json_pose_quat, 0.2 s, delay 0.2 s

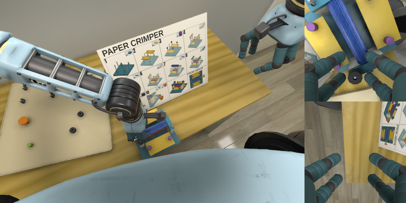R 323 -343 305, 0 0 -100, 97 24 0, 40, tips 19 -28 131, 19 28 131, -19 28 131, -19 -28 132. L 271 -6 99, -2 -8 -100, -97 25 0, 27, tips 19 22 131, 19 -22 131, -19 -22 131, -19 22 131. Base. Head -13 63. Camera 114 -16 603, 44 -10 -89, -22 -98 0
{"right": {"position": [0.323, -0.343, 0.305], "rotation": [0.000, 0.616, 0.788, -0.001], "gripper": 0.040, "thumb": [0.019, -0.028, 0.131], "index": [0.019, 0.028, 0.131], "middle": [-0.019, 0.028, 0.131], "ring": [-0.019, -0.028, 0.132]}, "left": {"position": [0.271, -0.006, 0.099], "rotation": [0.033, 0.610, -0.791, 0.024], "gripper": 0.027, "thumb": [0.019, 0.022, 0.131], "index": [0.019, -0.022, 0.131], "middle": [-0.019, -0.022, 0.131], "ring": [-0.019, 0.022, 0.131]}, "base": [0.000, 0.000, 0.000], "head": [-0.221, 1.101]}

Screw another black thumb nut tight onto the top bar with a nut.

{"left": {"position": [0.278, -0.006, 0.099], "rotation": [0.028, 0.742, -0.669, 0.029], "gripper": 0.018, "thumb": [0.019, 0.016, 0.131], "index": [0.019, -0.016, 0.131], "middle": [-0.019, -0.017, 0.131], "ring": [-0.019, 0.017, 0.131]}}
